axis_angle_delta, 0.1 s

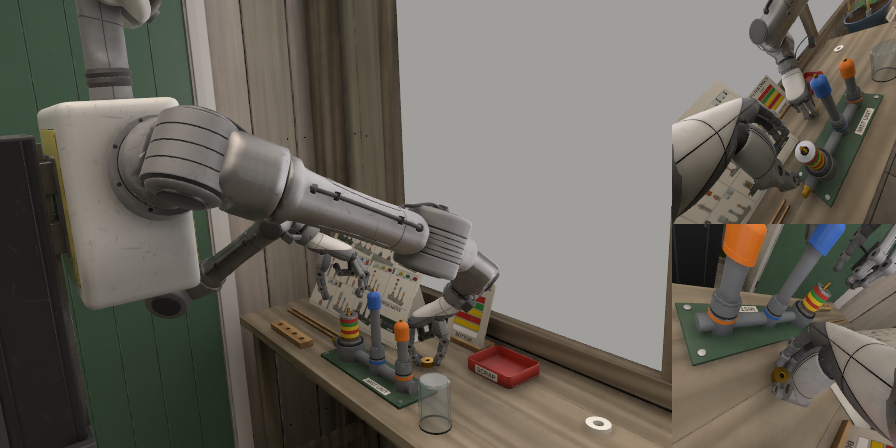R 629 -24 19, 0 0 -100, -58 82 1, 21, tips 15 31 134, 26 68 135, 7 69 135, -11 47 60. L 518 135 160, 4 -3 -100, -86 50 -5, 60, tips 12 -11 134, 25 -88 136, 7 -86 136, -11 -44 71. Base. Camera -111 -901 585, 50 84 -21, 85 -53 -7

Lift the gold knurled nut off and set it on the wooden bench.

right position: 0.0 0.1 -0.4; rotation: -0.08 -0.84 0.54 0.3; gripper: 0.6; thumb: -0.3 1.6 -0.5; index: -0.1 -0.8 -0.2; middle: -0.1 -0.7 -0.2; ring: 0.0 0.0 0.0
left position: 0.1 -1.3 -0.8; rotation: -0.88 -0.29 -0.38 0.1; gripper: 5.5; thumb: 0.1 -0.3 0.0; index: 0.0 0.3 0.0; middle: -0.1 0.2 0.0; ring: 0.0 0.0 0.0
base: 0.0 0.0 0.0
